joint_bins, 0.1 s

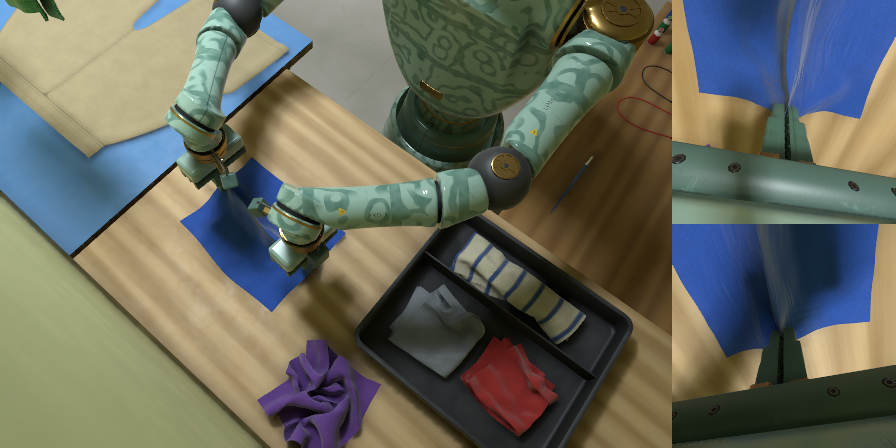R joints 78 20 -54 71 107 -131 1, 621 -162 47, 0 3 -100, 100 -8 -1, 2. L joints 97 7 -89 54 118 -105 -15, 635 64 47, -1 0 -100, -100 7 1, 2. Torso joints 213. Base. Camera 855 307 933, -32 -26 -91, -65 76 1

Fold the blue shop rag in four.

133 128 127 127 135 124 130 3 132 129 128 130 133 123 133 0 128 128 128 128
